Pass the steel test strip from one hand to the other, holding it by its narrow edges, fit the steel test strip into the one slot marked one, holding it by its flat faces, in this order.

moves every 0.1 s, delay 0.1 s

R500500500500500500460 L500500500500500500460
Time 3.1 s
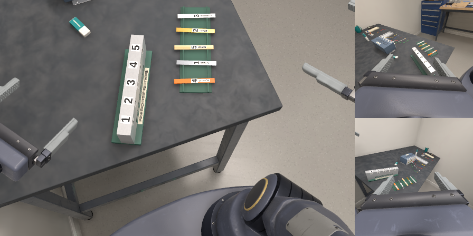C571 R555631329431525568559465573110e543594236 L439647309547537580581517444110e427600190

R498502499497499501460 L504502503499502500460
R495506499493498503460 L509506508499504501460
R492511499489498505500 L515509514498507502500
R490514497486497506500 L519512519497509502460
R488516496484496507460 L522514521496511502460
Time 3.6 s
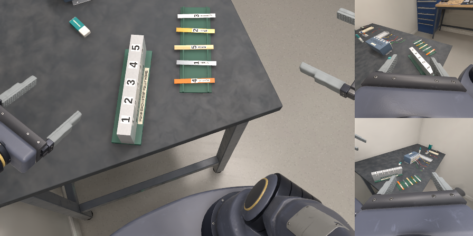C571 R552636328427529562558480579082e544593238 L445651314554540574575517436074e424597199

R488516497483496507460 L522514520496511503460
R488516496483497507460 L522513520497511503500
R488516495483497507469 L521514520497511503500
R488516495483497507500 L521514520497511502500
R488516495483497508500 L522514520496511502500
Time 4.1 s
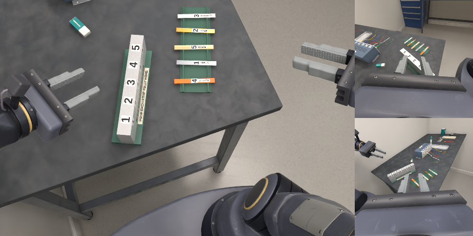C571 R545644326419535547554514583022e547592244 L457659325565548559559516421034e421594221

R488517494483497508500 L522513520496510503500
R489517494484497507500 L521513519497510503500
R489517494484497507500 L521514518497511502500
R488517494483497507500 L520514519497511502500
R488517493483497507500 L520513519497510503500
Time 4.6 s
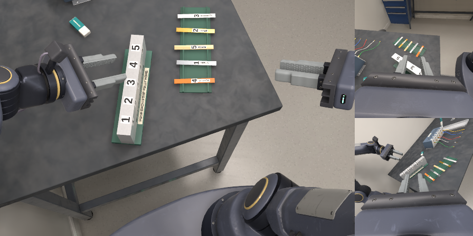C571 R539654324412535531545546576022e553591252 L468666336573555541541513410034e421596243

R488518493483497507500 L521513519496510503500
R488518493484498507500 L521513519496511502500
R488518493484498507500 L520513519497511502500
R488518492483498507500 L520513519497511503500
R489518492483498507500 L520513518497510503500
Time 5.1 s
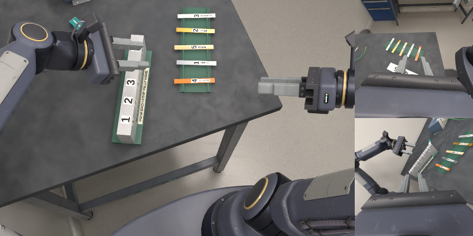C571 R532664320406529518533573559022e560592262 L480674346576561522522508403034e427602264

R488518492484498508500 L520513518497510502500
R488518492484498508500 L520513518497510502500
R488519492483498507500 L520515518497510502500
R488519492483498507500 L521516517497510502500
R488518491484498508500 L520518514497508502500
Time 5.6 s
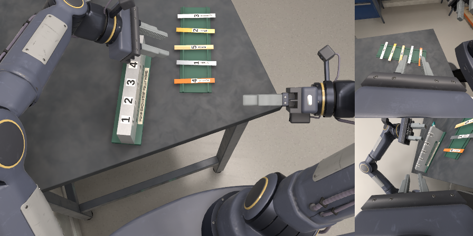C571 R526674317402518507519592534022e569596277 L491682356576565503502503400034e435613283

R488519491484498508500 L519521511498507502500
R488519492484498507500 L517524507499505501500
R488519492484498507500 L517526504
R490516493486499507500 L515526501500501500500
R492512495489499505500 L512523499
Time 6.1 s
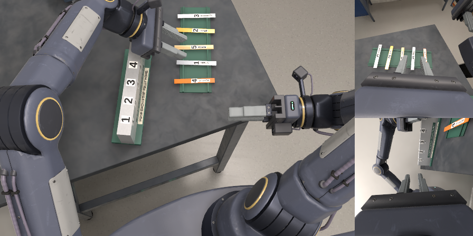C571 R520684314400503501503600507022e579606296 L501695360574567496494500400034e441624293

R495507496493499503500 L508516498
R497503497 L504508498
R499501498499500500500 L502503499
hold
hold
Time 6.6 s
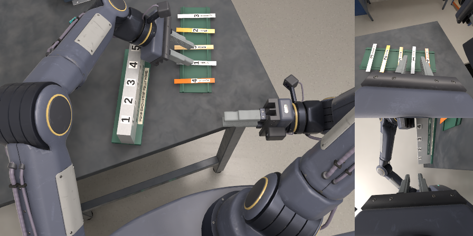C571 R519686313400500500500600500022e581609300 L503700360574567496494500400034e442626294

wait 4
R499499498 L499499498
R499499497 L499498497
hold
hold
hold
L508510499
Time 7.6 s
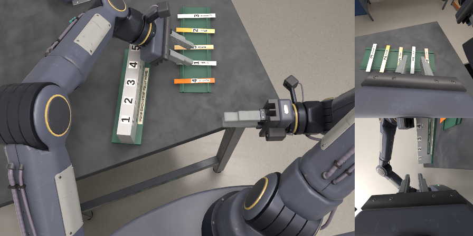C571 R518686313400500500500600500022e581609300 L503700360574567496494500400034e442625294

L515520498
L516520498
L511514498
L507508498
L504505498
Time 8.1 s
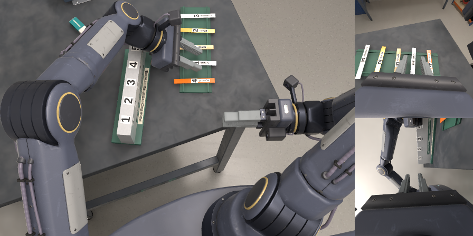C571 R518686313400500500500600500022e581609300 L509708359574567495494500400034e446630297

hold
hold
hold
L500499499500500500466
hold
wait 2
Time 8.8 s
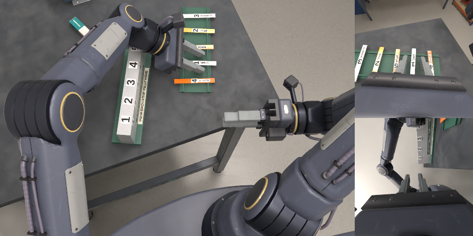C571 R518686313400500500500600500022e581609300 L510709359574567495494500400033e446630297

hold
hold
hold
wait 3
R498500499 L500490499
R496501499 L499481496
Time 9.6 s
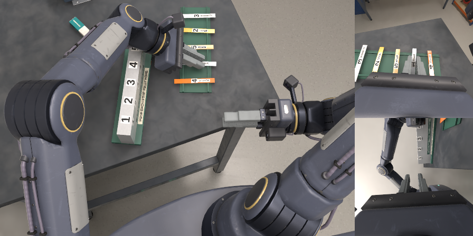C571 R518686313400500500500600500022e581609300 L510709359574567495494500400011e446629297

R493503498e504504503 L495473483
R491504497 L490472467
R490504497 L486477455500501500500e486464469
R490504498 L484485450500502500500e486468468
R490505499 L483490449500502500500
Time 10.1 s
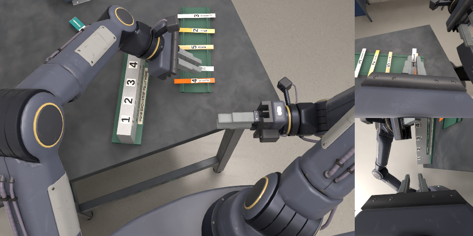C571 R514688312400500500500600500022e582612303 L506697345574567496494500400011e440613283

R490505498 L483491448499502500500
R490505498 L483491447499502500500
R490505498 L484491450500502500500
R491504498 L488493460500502500500
R492503498 L491495472
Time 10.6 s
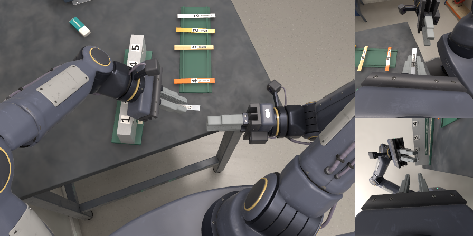C571 R509691312400500500500600500022e583615308 L497692319574567494491501400011e431602266

R494502499 L495497483
R497501499 L497498491
hold
R499500499 L499499498
hold
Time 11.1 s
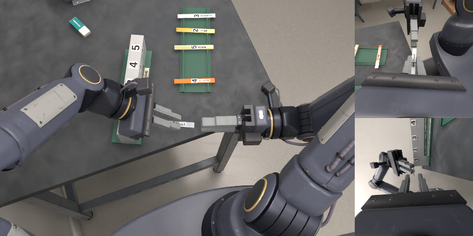C571 R507692312400500500500600500022e583616309 L494691313574567493490500400011e429600262

hold
hold
R490499498
R482499498
R482499498
R488499498
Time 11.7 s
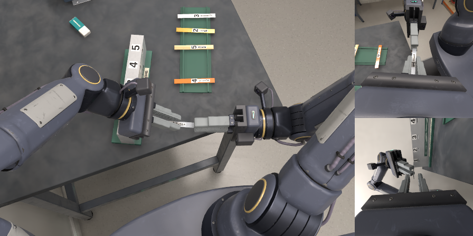C571 R502692312400500500500600500022e581617311 L494691313574567493490500400011e429600262

R494500498
R498500499
hold
hold
R500499499500499500478
hold
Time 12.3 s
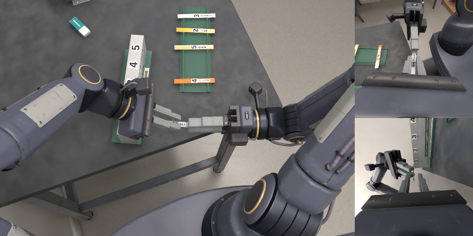C571 R500692312400500500500600500022e581617312 L494691313574567493490500400011e429600262

hold
hold
hold
hold
hold
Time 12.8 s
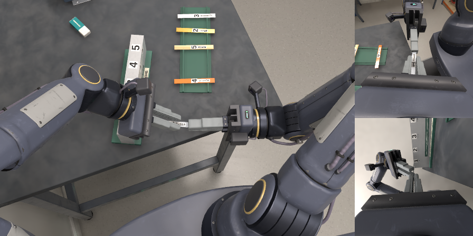C571 R500692312400500499500600500001e581617312 L494691313574567493490500400011e429600262

hold
L500500499500501500519
hold
hold
hold
hold
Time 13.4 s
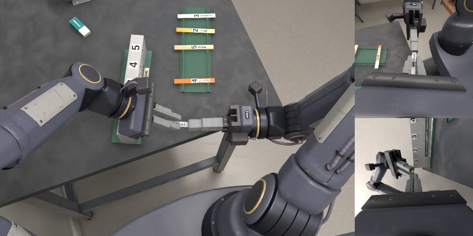C571 R500692312400500499500600500000e581617312 L495691313574567492490500401015e429601263

hold
hold
hold
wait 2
R498501500500499499500 L495490499500499500532
R496503502500497498500 L489480499
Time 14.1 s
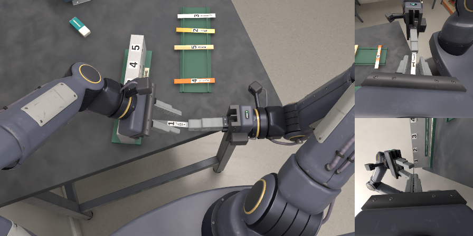C571 R500693312400501498501600500000e580617312 L494690313574567492490500401030e429600262

R493504503500495498500 L479476500
R493506504500494498500 L470479501
R492506504500494497500 L463484502
R493506504501494497500 L460490502
R493505504501494497500 L465494501
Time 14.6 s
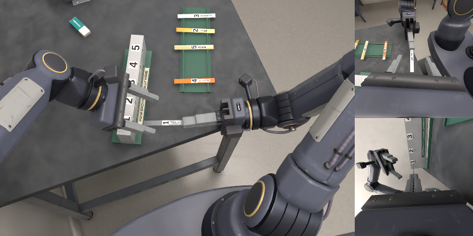C571 R496696315401505488505600500000e577618316 L478680315574567493491500400062e424598254

R494505504500495497500 L474496501
R496503502500497498500 L485498500
R498501500 L492499500
R499500499500499500500
hold
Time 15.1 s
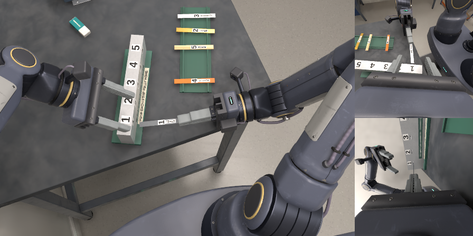C571 R495697316402508482508600500000e575619318 L470679316574567493490500400062e422599253

L500499499
hold
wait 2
R496499500
R492499500
R491499500500499500500
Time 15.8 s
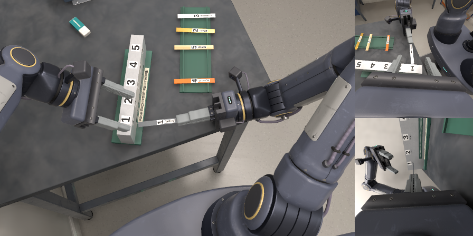C571 R493697317402508482508600500000e575619318 L470679316574567493490500400062e422599253

R494499499
R497500499
hold
R498499499500500501500
R498498499500500502500
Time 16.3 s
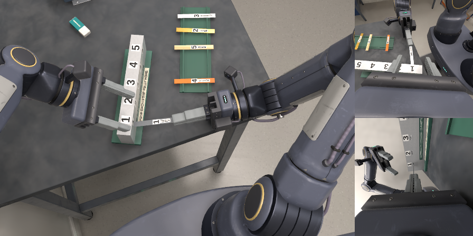C571 R492697317402507481507600500000e574619319 L470679316574567493490500400062e422599253

hold
R498498499500500502500
R499497498
R500497498500501503500
R500497498
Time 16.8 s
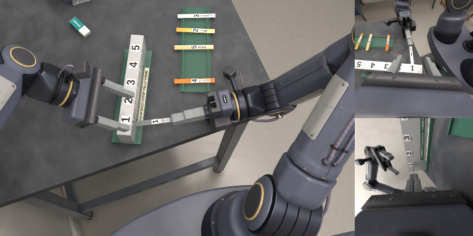C571 R491697317402505482505600500000e574620320 L470679316574567493490500400062e422599253

R500497499500500503500
R500498500500499501500
R500499501500500499500
R500500501501500499500
R500501501501500499500
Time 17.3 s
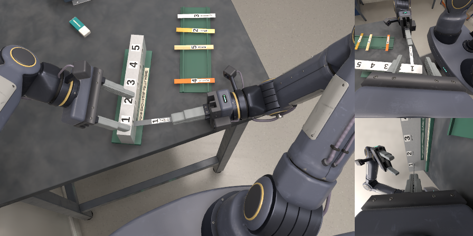C571 R491697317402506481506600501000e574620319 L470679316574567493490500400062e422599253

hold
R499500500500501500500
R499500498500504500500
R499500495500506500500
R499500493500509501500
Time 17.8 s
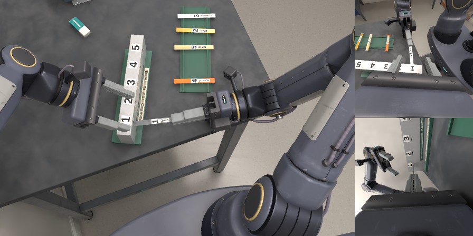C571 R491697316401507485507600500000e574619319 L470679316574567493490500400062e422599253

R498500492500510500500
R498502492500509497500
R499503493501507495500
R499504495
hold
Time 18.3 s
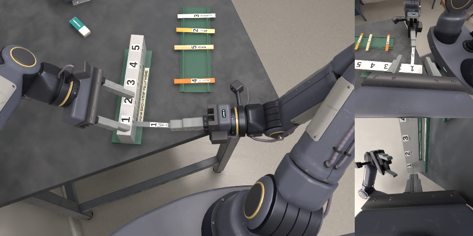C571 R490698313400509499509600500001e576619318 L470679316574567493490500400062e422599254

hold
hold
R498502498
R496503499
R494503499500499500500
R494502499500500501500
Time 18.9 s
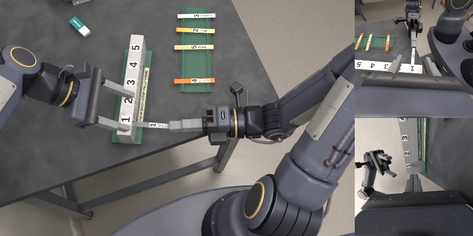C571 R489698313400509499509600500001e576621320 L470679316574567493490500400062e422599253

R495502499500500501500
R495501499
R495501500
R495501499
R496502499
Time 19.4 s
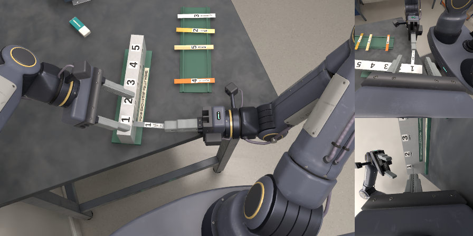C571 R487698314400505499505600500001e576624322 L470679316574567493490500400062e422599253

R497502499501499497500
R497501499501499498500
R497501499500500500500
hold
hold
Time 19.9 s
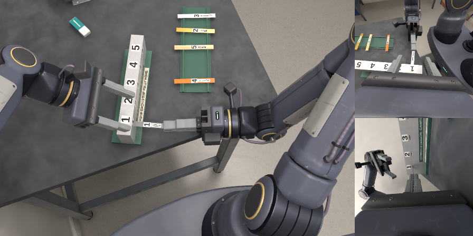C571 R486699314400504499504600500001e576625323 L470679316574567493490500400062e422599254

R497500499
hold
R497500499500500498528
hold
R497501499
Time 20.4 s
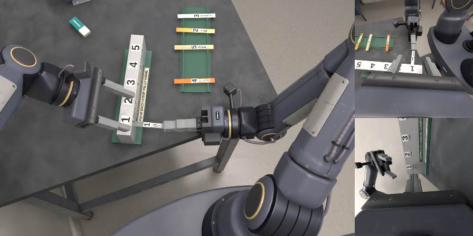C571 R486698314400505499505600500001e576624323 L470679316574567493490500400062e422599254

hold
hold
hold
hold
R500499499 L500500499
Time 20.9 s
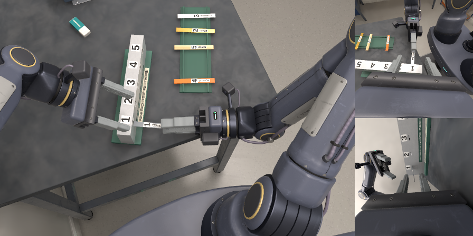C571 R486699314400506499506600500029e575624323 L470679316574567493490500400062e422599253

hold
hold
hold
R506499499
R513497499
R521493500
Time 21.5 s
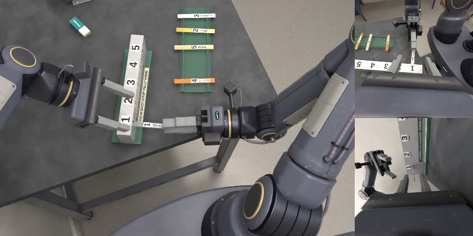C571 R488698314400506499506600500029e576623321 L470680316574567493490500400062e422599254

R527488500
R532480500
R532475500
R525478500
R516485500
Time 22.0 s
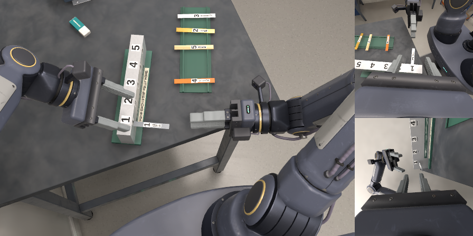C571 R503690314400507500507600500029e578611307 L470679316574567493490500400062e422599254

R509491500
R504495499
hold
hold
R500499499
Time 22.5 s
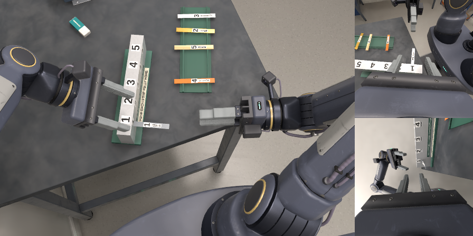C571 R506687314400506499506600500029e577607300 L470680316574567493490500400062e422599254

hold
hold
hold
hold
hold
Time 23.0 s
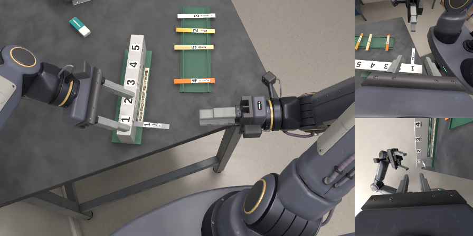C571 R506686314400506499506600500029e577607300 L470680316574567493490500400062e422599254

done
